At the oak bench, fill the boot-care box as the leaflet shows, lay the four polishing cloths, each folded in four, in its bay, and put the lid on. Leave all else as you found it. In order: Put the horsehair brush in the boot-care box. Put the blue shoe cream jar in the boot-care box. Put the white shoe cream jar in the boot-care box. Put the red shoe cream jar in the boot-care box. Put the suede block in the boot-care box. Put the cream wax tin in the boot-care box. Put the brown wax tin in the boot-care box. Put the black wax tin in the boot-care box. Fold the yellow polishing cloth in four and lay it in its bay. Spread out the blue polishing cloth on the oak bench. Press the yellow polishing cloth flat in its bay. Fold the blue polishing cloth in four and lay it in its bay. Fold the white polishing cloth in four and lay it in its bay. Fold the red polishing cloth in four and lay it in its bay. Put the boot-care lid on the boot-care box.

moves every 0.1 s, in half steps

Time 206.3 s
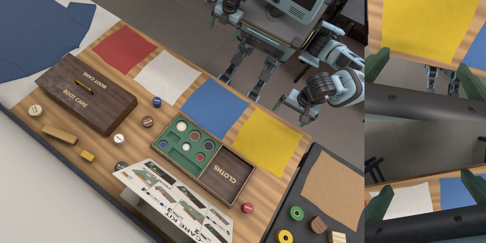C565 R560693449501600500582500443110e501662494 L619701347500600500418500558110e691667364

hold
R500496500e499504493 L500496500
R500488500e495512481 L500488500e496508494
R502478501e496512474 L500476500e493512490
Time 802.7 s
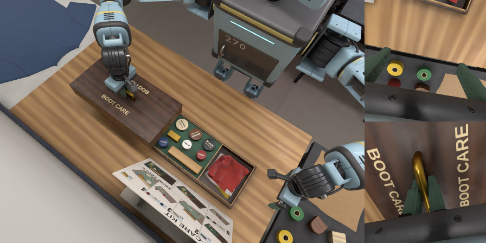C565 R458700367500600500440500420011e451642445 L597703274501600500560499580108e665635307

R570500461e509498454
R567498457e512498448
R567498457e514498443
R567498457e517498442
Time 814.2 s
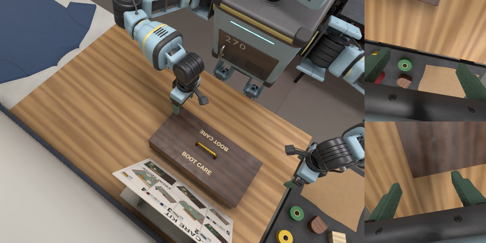C565 R512689354500600501439500421081e464637411 L610694291501600500560499580108e682636315

R455488568e460488572 L518490523
R454488570500500500505 L516490522
R454490570 L516492522
R457486564 L515490520
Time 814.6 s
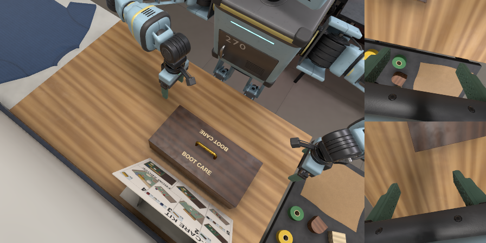C565 R502687369500600500440500420086e456636428 L613691296500600500560500580108e687637318

R466490553 L514492517
R477494538 L510494513
R487498520 L506498507
hold
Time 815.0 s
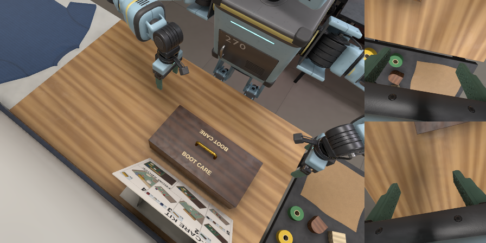C565 R498685376500600500440500420086e453636439 L615690298501600500560499580108e689638320

hold
hold
hold
hold
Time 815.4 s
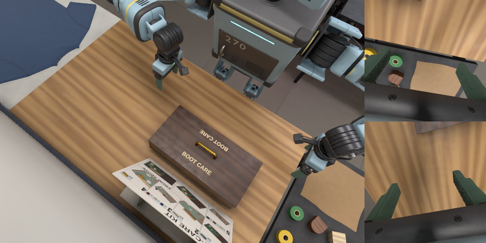C565 R498685376500600500440500420086e453636439 L615690298501600501560499580108e689638320

hold
hold
hold
hold
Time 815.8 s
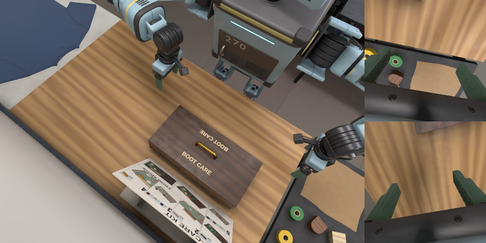C565 R498686376500600500440500420086e453636439 L615690298501600501560499580108e689638320

done
